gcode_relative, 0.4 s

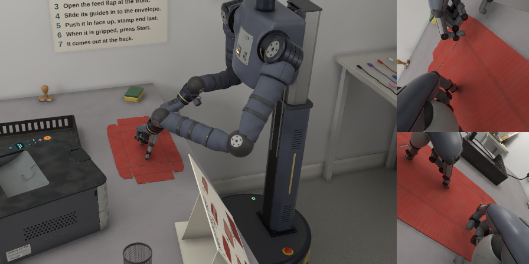R 384 -117 16, 11 0 -99, 99 -4 11, 29, tips 16 17 107, 16 77 107, 6 44 74, -10 40 66, -22 39 60. L 501 10 12, 28 2 -96, 3 100 2, 61, tips 10 3 125, 11 -102 124, 6 -44 66, -10 -42 58, -21 -40 53. Base. Camera 894 1785 1176, -28 -81 -51, -95 31 3

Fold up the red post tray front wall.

T1 G91 G1 X8.0 Y1.0 Z-2.9 A-0.3 B0.2 C0.5 S29.1
T2 G91 G1 X0.0 Y0.0 Z0.0 A0.0 B0.0 C0.0 S46.7
T2 M100 (thumb) -0.8 0.2 0.1
T2 M100 (index) -0.9 -0.5 0.5
T2 M100 (middle) 0.0 -1.2 -1.8
T2 M100 (little) -0.1 -1.1 -1.0
